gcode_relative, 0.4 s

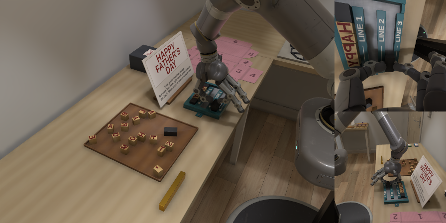R 434 -164 44, -25 3 -97, -96 14 25, 16, tips 0 -22 158, 30 106 170, 0 18 160, -30 106 170. Camera 294 713 697, 28 -73 -63, -93 -36 0

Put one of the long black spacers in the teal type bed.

G91 G1 X1.0 Y-0.2 Z-2.0 A-0.5 B-2.8 C-0.4 S1.8
